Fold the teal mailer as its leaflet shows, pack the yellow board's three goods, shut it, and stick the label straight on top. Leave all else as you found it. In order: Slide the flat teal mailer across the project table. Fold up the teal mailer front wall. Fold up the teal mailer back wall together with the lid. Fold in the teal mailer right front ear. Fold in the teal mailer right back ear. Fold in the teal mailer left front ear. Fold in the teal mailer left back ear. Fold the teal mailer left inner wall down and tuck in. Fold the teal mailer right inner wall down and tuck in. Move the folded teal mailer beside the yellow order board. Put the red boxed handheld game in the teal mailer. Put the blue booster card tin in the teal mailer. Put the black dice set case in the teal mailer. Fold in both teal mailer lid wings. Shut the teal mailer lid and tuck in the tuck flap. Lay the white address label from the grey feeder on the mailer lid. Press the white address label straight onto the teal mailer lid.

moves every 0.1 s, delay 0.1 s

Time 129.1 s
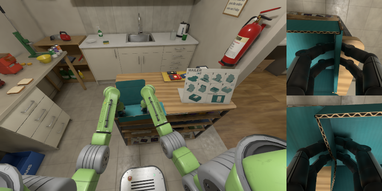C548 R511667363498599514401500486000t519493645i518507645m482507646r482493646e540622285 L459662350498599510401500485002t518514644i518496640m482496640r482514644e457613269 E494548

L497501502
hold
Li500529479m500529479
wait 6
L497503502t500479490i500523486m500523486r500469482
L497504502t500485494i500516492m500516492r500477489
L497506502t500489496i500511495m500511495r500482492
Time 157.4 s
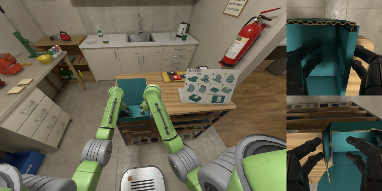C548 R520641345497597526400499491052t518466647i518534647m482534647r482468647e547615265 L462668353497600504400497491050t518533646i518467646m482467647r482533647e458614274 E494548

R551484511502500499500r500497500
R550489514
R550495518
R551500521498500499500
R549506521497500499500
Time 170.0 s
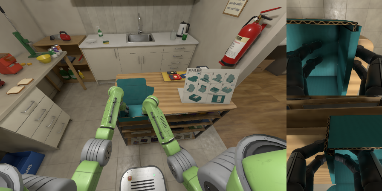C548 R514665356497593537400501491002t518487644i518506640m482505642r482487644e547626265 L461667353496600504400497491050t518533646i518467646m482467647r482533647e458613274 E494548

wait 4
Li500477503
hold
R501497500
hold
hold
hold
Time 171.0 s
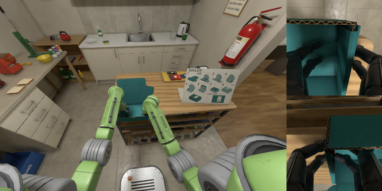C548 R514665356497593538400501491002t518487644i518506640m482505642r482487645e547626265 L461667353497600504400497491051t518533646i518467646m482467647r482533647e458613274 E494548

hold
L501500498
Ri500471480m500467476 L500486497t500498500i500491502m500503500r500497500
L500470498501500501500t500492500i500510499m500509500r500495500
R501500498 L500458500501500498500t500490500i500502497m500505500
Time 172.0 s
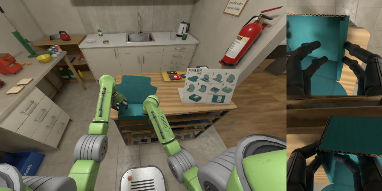C548 R515665356497593537400500491002t518487644i518506640m482503641r482485646e547625264 L466644355518598508402518492045t519529647i518469647m482482647r482528648e455604275 E494548

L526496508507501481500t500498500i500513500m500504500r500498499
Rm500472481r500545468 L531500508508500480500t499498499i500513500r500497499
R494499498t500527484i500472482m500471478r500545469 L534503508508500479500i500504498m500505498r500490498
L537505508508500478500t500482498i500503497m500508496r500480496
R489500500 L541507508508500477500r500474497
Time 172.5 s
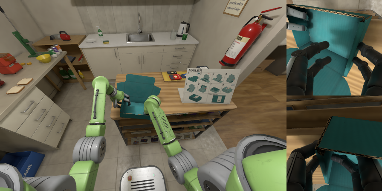C548 R518665356500593537400502493002t519484645i518502640m482497639r482478646e548625264 L475641360543588520411544496061t518559645i518482645m482489645r482554647e454608274 E494548

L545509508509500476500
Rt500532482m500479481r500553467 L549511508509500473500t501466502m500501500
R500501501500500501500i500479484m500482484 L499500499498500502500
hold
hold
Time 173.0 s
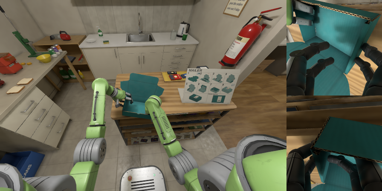C548 R520665356502593538400504495003t519482646i518501639m482494636r482475647e548625264 L476639362543587523410545499048t518546646i518483644m482493644r482538646e454608274 E494548

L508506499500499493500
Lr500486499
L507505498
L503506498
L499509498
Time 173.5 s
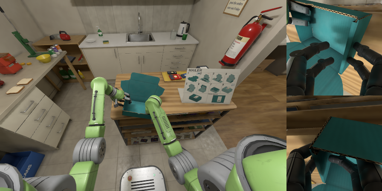C548 R521665356502593538400504495003t519482646i518500639m482494636r482476647e548625263 L475639361545586523412547498045t518543646i518483644m482493644r482535646e453609273 E494548

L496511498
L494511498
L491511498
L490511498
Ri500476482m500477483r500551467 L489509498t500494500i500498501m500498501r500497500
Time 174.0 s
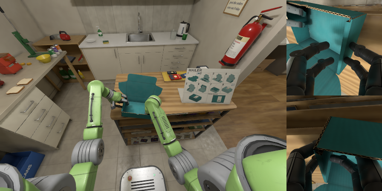C548 R519665356501592538400503494002t519483645i518502640m482497637r482479647e548625263 L469644360547585523413549498036t518535646i518483644m482493644r482528646e451611272 E494548

R498502498 L492506498t500498500i500497501m500497501r500501500
Ri500474481m500474481r500549468 L496503499i500496501m500496501r500503500
Lt500496501i500489502m500483503r500503501
Lt500499501i500487502m500477502r500505501
Li500489501
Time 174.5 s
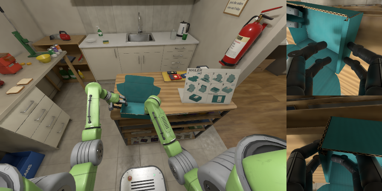C548 R519665356500592538400503494002t519484645i518503640m482499638r482480647e548625263 L467646360548585523413550498044t519533647i518473647m482478647r482530647e450612271 E494548

Lm500489500
Rt500529483i500473480m500473480r500548469
R500499499500500500500 Lt500499499
L500499499
hold
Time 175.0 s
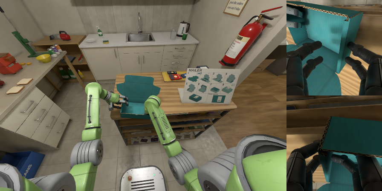C548 R519664356501592539400503494002t519484645i518503640m482499638r482480647e548625263 L467646360548585523413550498051t519534647i518467647m482467647r482533647e450612271 E494548

Rm500472478
hold
R501501499 L500499499500500501500
R503502499499500500500 L498498500500500503500
R505503499499501499500 L497496500500501505500
Rm500472479r500546470 L498497500
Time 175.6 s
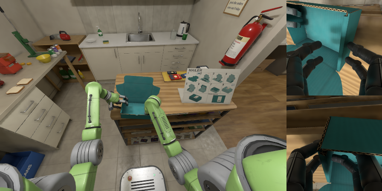C548 R520665356501592538400504495002t519484645i518502640m482500638r482481647e548625263 L466645360545586523412547498050t519533646i518467647m482467647r482533647e450611272 E494548

hold
hold
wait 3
L501499497
hold
L502499498
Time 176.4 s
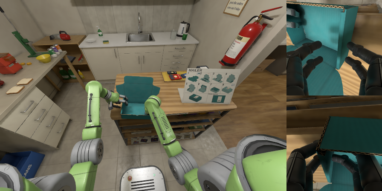C548 R520665356502592539400504495002t519484645i518502640m482500638r482481647e548625263 L466645360544587523411546498050t519533646i518467647m482467647r482533647e450611272 E494548

L501499499
hold
hold
Rt500523488i500481487m500477484r500538478 L501492499
R502503499t500519492i500486492m500481489r500533484 L501481499
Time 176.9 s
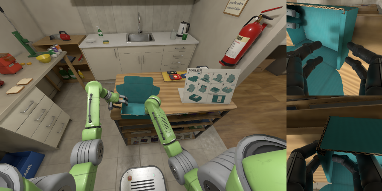C548 R520665356502592539400504495002t518484645i518502640m482500638r482481647e548625263 L466644359544587523411546498050t519533646i518467647m482467647r482533647e450610272 E494548

R502504499t500516493i500490494m500485492r500528487 L505476500502500496500
Rt500513494i500493496m500487493r500525489 L511478502504501489500i500501500m500501500r500499500
R501504499t500511495i500494497m500489495r500522491 L514487503505501485500t500494500i500506500m500506500r500493500
Rt500510496m500490496r500520492 L514495503505501485500t500489500i500512500m500512500r500488500
Rt500509497i500495498m500491497r500519493 L513500503504501486500t500489500i500512500m500512500r500488500
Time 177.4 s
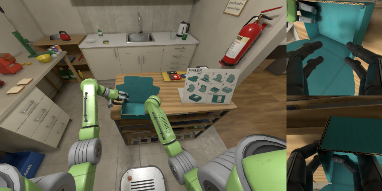C548 R520665356502592539400504495004t518484645i518504640m482501638r482482647e548625263 L472635361559576527421561503039t519527646i518472647m482473647r482527647e449610271 E494548

Ri500496498r500518493 L512501502504501486500t500489500i500512500m500512500r500487500
Rt500508497m500492497r500517494 L509501502504500490500t500499500i500503499m500503499r500497499
Ri500496499 L504501500502500495500t500494498i500509497m500509497r500491497
Rr499516494 Lt500496500i500505500m500504500r500497500
Ri499496499 Lt500497501i500503501
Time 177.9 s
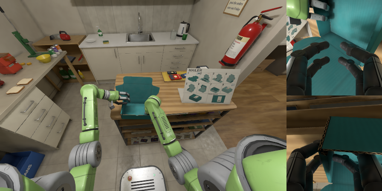C548 R520665356502592539400504495005t518484646i518505640m482501639r482482647e548625263 L475635362569565530430571506015t519516645i518485645m482486645r482514645e449612270 E494548

Rt501507497m500492497 Lt500498501i500501501r500500501
Ri499496498r499515495 L501499500t500496499i500506498m500506498r500493498
Ri499496498r499515495 L515503503501501497500t500499500i500501500m500501500r500499500
L535509507503502492500
L549513510504502488500r500503501
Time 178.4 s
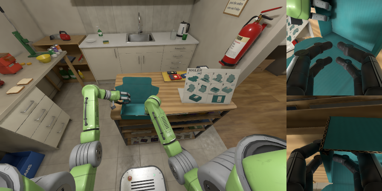C548 R520665356502592539400504495005t519484646i518505640m482502639r482482647e548625263 L482637364573561530434575509010t519514646i518488646m482488646r482512646e450614270 E494548

L553513511504502487500
L553513511504502486500m500499500
L553513512505501486500
L550512510504501488500
L544511507503501492500
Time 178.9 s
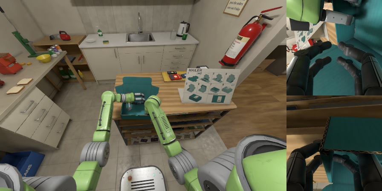C548 R520665356502592539400504495005t519484646i518505640m482502639r482482647e548625263 L509643370586541531453587516011t519514647i518487646m482486646r482514646e456621274 E494548

Ri499496498r499514495 L534508504502500495500
L523504501
L512504499
L506505499
L502508500
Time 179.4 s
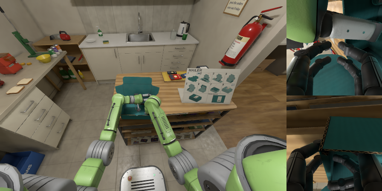C548 R520665356502592539400504495005t519484646i518505640m482502639r482482647e548625263 L520646371588536531457589518011t518513646i518487646m482486646r482514646e459623275 E494548

Rt500506498i499496498m500490496r499514495 L500509500
Ri499496498r499514495 L499510499
Ri499495498r499514495 L499512499t500506502
Ri499496498m500491496r499514495 L499514499t500509504
Ri499496498r499514495 L499515498t500513505
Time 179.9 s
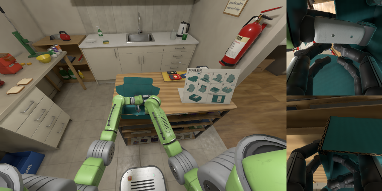C548 R520665356502592539400504495005t519484646i518505640m482501639r482482647e548625264 L520650372588536531458589518001t518503642i518487646m482486646r482514646e459624276 E494548

Ri499496498m500491496r499514495 L499515498t501517507
Ri499496499r499516495 L500514498t501519507
Ri499496499r499517495 L501506500
Ri499496499 L501505499
Ri499496499 Lt500501501
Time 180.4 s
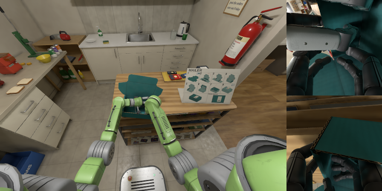C548 R520665356502592538400504495004t519484646i518504640m482500638r482480648e548625263 L519654371588536531457589518022t519521649i518484647m482486646r482514647e459625275 E494548

Ri499496499r499517494 Lt500492497i500508497m500506498r500494498
Ri499496498r499517494 Lt500488496i500511497m500508497r500491497
Ri499496498r499517494 Li500510497
Ri499496498r499517494
Rt500504498i499501501m500498500r499514495 L499501498t500496499i500511497m500504499r500497499
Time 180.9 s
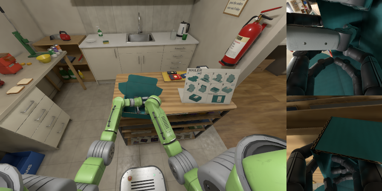C548 R520665356502592538400504495004t519484646i518504640m482500638r482480648e548625263 L519654372588536531458589518010t519511645i518485646m482492644r482507644e458625276 E494548

Rt500503499i499503502m500501502r500512496 L494496498t500496499
Rt500502499i499503502m500503503r500511497 L487490497t500504502i500500501m500493503r500507503
Ri499502501m500502502r500508497 L481485496500500501500t500505502i500499501m500494502r500507502
Ri499502501m500500501r500505499 L478481495499500504500t500510502i500490502m500489502r500511502
Ri499503501 L477480494498500509500t500512501i500487501m500487501r500514501
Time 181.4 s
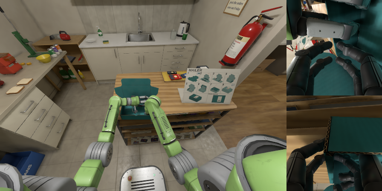C548 R520665356502592538400504495008t519485645i518509642m482506642r482484646e548625263 L512648370587538531455588517012t519514647i518486647m482487646r482513646e456623273 E494548

Rt500500501i499503501r500504499 L476482493497500513500t500513500i500486500m500486500r500514500
Rt500501500i500505502 L475483493496500516500m500490500
Rt500500499m500503501r500506498 L475483493496499518500
L476483493495499518500
Rt500499500m500502501r500505498 L476483493495500518500
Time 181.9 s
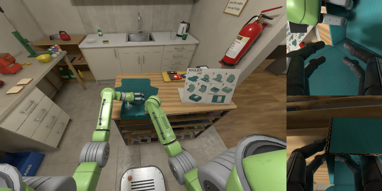C548 R520666356502593538400504495012t519485645i518514644m482509644r482486646e548625263 L498640366573563529433573510038t519527647i518473647m482473647r482527646e455616272 E494548

Rt500501500i500499500m500498500r500505498 L475483493495500519500
L476485493495500519500
Rr500504499 L482490495496500514500
Rm500498500 L491496497498500507500
hold
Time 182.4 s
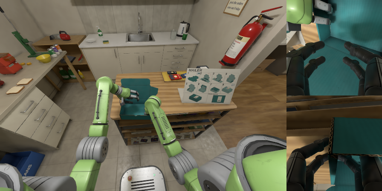C548 R520666356502593538400504495011t519486645i518513644m482509644r482487645e548625263 L488635363554581524416555505039t519527647i518473647m482473647r482527646e455609275 E494548

hold
hold
hold
R500499499 L495497498499500503500
R499498499 L490496496498500507500
L483497495497500512500
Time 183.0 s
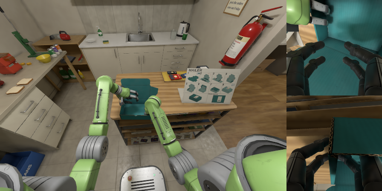C548 R520666356502593538400504495011t519486645i518513644m482510645r482487645e548625263 L486635363550583523414550505039t519527647i518473647m482473647r482527646e455607275 E494548

L479500493496499516500
L477500493496499518500
L477501492496499518500
L476501493495499518500
L476502493495499518500
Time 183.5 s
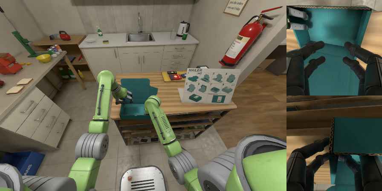C548 R520665356502593538400504495011t519486645i518513644m482510645r482487645e548625263 L473636359522596516403523501039t519527647i518473647m482473647r482527646e457603277 E494548

L477501493495500518500
L478502493496500517500
L486500495498499511500
L495500497499499505500
hold
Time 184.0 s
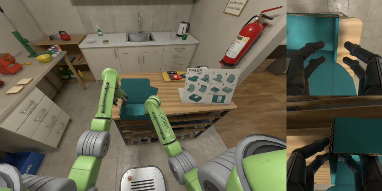C548 R520665356502593538400504495011t519486645i518513644m482510645r482487645e548625263 L463636357500599511400500499039t519527647i518473647m482473647r482527646e458601278 E494548

hold
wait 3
R500500498
hold
hold
hold
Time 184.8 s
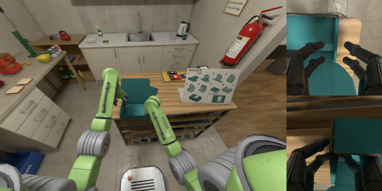C548 R520666355502593538400504495011t519486645i518513644m482510645r482487645e548625263 L464636357500599511400500499039t519527647i518473647m482473647r482527646e459601278 E494548

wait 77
L497522500500502500500
L495545501t500497500i500503500m500503500r500498500
R500499499 L496556500500502500500t500497499i500504499m500504499r500496499
L498551499t500493498i500511497m500510497r500490497
L499540498t500496500i500504500m500504500r500496500
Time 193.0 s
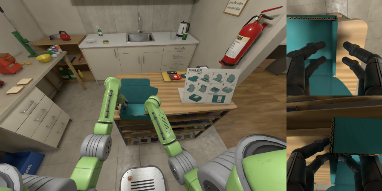C548 R520666355502593538400504495011t519486645i518513644m482510645r482487645e548625262 L462657357500600510400500502030t519523646i518477646m482477645r482523645e458612276 E494548

L500526499t500501501i500499501m500499501r500501501
L500513499t500496499i500506499m500506499r500494499
Lt500499501i500500501m500500501r500500501
Lt500496499i500506499m500505499r500495499
Lt500492498i500512497m500511497r500489497
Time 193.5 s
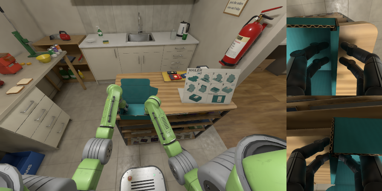C548 R520665355502593538400504495011t519486645i518513644m482510645r482487645e548625263 L462664357500599510400500502022t519520646i518481646m482481646r482519646e458616275 E494548

Lt500497501i500503501m500503501r500497501
Lt500498502i500502502m500501502r500499502
Lt500499501i500495501m500500502r500500502
Lt500495500i500497500m500504500r500496500
Lt500495500i500497500m500505500r500495500
